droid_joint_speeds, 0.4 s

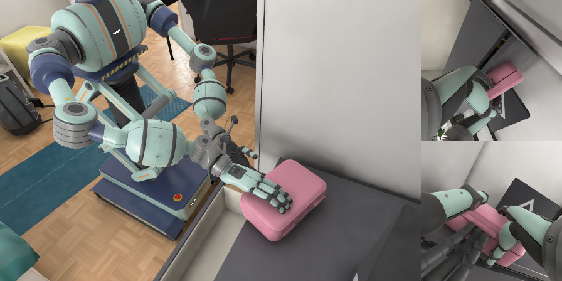R joints 85 32 -111 71 11 -40 105, 783 -229 745, 49 0 -87, 86 -14 49, 96, tips 1 2 123, 20 133 105, 2 137 106, -15 133 103. L joints 64 -6 -92 52 -29 -36 -75, 733 -164 794, 79 -37 49, -44 21 87, 52, tips 15 -17 124, 21 -83 126, 4 -86 127, -12 -77 121. Torso joints 244. Camera 923 -615 1385, -43 57 -70, 85 51 -10

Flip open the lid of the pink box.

[0.00, 0.00, 0.00, 0.00, 0.00, -0.01, 0.00, 0.00, 0.000, 0.000, 0.000, 0.000, 0.000, 0.000, 0.000, 0.000, 0.000, 0.000, 0.000, 0.000, 0.00, 0.01, 0.00, 0.02, 0.01, -0.01, 0.00, 0.65, 0.000, 0.000, 0.000, -0.001, 0.017, -0.007, 0.001, 0.022, -0.014, 0.000, 0.000, 0.000, 0.000]
